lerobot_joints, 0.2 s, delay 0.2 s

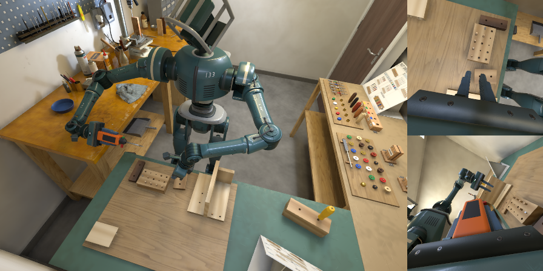R joints 35 70 -51 79 -13 85 -56, 419 -301 269, 1 100 -1, 63 -2 -77, 42. L joints 81 28 -93 94 -89 61 -26, 465 6 179, 1 -40 -92, -100 0 -1, 20. Torso joints 481. Base. Camera 907 216 978, -66 -14 -74, -26 96 5
{"right_j1.pos": 35.1, "right_j2.pos": 69.8, "right_j3.pos": -51.3, "right_j4.pos": 78.8, "right_j5.pos": -13.1, "right_j6.pos": 84.5, "right_j7.pos": -56.2, "right_grip.pos": 38, "left_j1.pos": 80.8, "left_j2.pos": 27.8, "left_j3.pos": -93.3, "left_j4.pos": 94.2, "left_j5.pos": -89.0, "left_j6.pos": 61.3, "left_j7.pos": -26.0, "left_grip.pos": 18, "t1.pos": 480.8, "forward.pos": 0.0, "left.pos": 0.0, "turn_left.pos": 0.0}

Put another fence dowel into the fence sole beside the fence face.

{"right_j1.pos": 35.1, "right_j2.pos": 69.8, "right_j3.pos": -51.2, "right_j4.pos": 78.9, "right_j5.pos": -13.0, "right_j6.pos": 84.5, "right_j7.pos": -56.2, "right_grip.pos": 29, "left_j1.pos": 76.0, "left_j2.pos": 11.7, "left_j3.pos": -95.6, "left_j4.pos": 82.6, "left_j5.pos": -95.0, "left_j6.pos": 56.9, "left_j7.pos": -20.5, "left_grip.pos": 18, "t1.pos": 481.2, "forward.pos": 0.1, "left.pos": 0.2, "turn_left.pos": 0.0}
